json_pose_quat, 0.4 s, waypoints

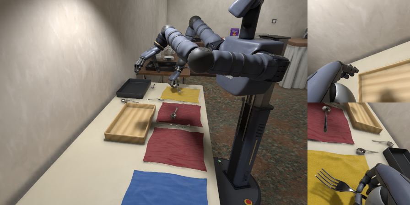R 258 -489 850, -9 5 -100, 89 46 -6, 0, tips 17 36 106, 19 52 108, 7 45 64, -10 42 57, -22 41 52. L 548 -72 1130, 0 0 -100, -100 0 0, 96, tips 15 12 123, 21 -106 124, 4 -106 125, -13 -107 122, -28 -104 102. Base. Camera 685 865 1409, -16 -88 -44, -98 18 -1
{"right": {"position": [0.258, -0.489, 0.850], "rotation": [0.049, -0.520, -0.852, 0.004], "gripper": 0.000, "thumb": [0.017, 0.036, 0.106], "index": [0.019, 0.052, 0.108], "middle": [0.007, 0.045, 0.064], "ring": [-0.010, 0.042, 0.057], "little": [-0.022, 0.041, 0.052]}, "left": {"position": [0.548, -0.072, 1.130], "rotation": [0.000, 0.707, -0.707, -0.001], "gripper": 0.096, "thumb": [0.015, 0.012, 0.123], "index": [0.021, -0.106, 0.124], "middle": [0.004, -0.106, 0.125], "ring": [-0.013, -0.107, 0.122], "little": [-0.028, -0.104, 0.102]}, "base": [0.000, 0.000, 0.000]}

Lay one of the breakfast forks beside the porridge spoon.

{"right": {"position": [0.313, -0.367, 0.850], "rotation": [0.079, -0.704, -0.706, 0.005], "thumb": [0.018, 0.040, 0.104], "index": [0.020, 0.049, 0.106], "ring": [-0.011, 0.041, 0.058], "little": [-0.021, 0.040, 0.053]}, "left": {"position": [0.547, -0.072, 1.130]}}
